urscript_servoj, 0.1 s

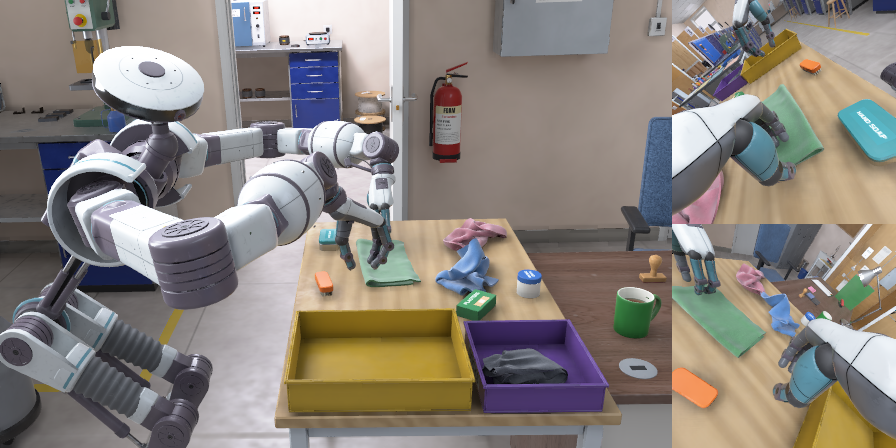R joints 140 58 -96 132 67 -69 61, 638 -124 125, 0 0 -100, 95 32 0, 31, tips 22 33 153, 30 84 154, 6 83 154. L joints 110 62 -73 104 113 -67 -51, 691 234 38, 0 -5 -100, -6 100 -5, 40, tips 21 -28 153, 30 -88 154, 6 -88 154. Torso joints 278. Base. Camera 621 -1490 757, -3 93 -37, 100 2 -3
servoj([2.4365, 1.0046, -1.6724, 2.3036, 1.1722, -1.2111, 1.0717]) # right
rq_move(190) # right
set_thumb([0.022, 0.033, 0.153]) # right
set_index([0.030, 0.084, 0.154]) # right
set_middle([0.006, 0.083, 0.154]) # right
servoj([1.9276, 1.0882, -1.2784, 1.8153, 1.9804, -1.1746, -0.8918]) # left
rq_move(169) # left
set_thumb([0.021, -0.028, 0.153]) # left
set_index([0.030, -0.088, 0.154]) # left
set_middle([0.006, -0.088, 0.154]) # left
set_torso([0.278])
set_base([0.000, 0.000, 0.0000])

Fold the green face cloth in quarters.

set_thumb([0.021, 0.032, 0.153]) # right
set_index([0.030, 0.083, 0.154]) # right
set_middle([0.006, 0.084, 0.155]) # right
servoj([1.9188, 1.0864, -1.2790, 1.8095, 1.9760, -1.1693, -0.8994]) # left
set_thumb([0.022, -0.027, 0.153]) # left
set_index([0.030, -0.088, 0.155]) # left
set_middle([0.006, -0.088, 0.155]) # left
set_base([0.000, 0.000, 0.0001])
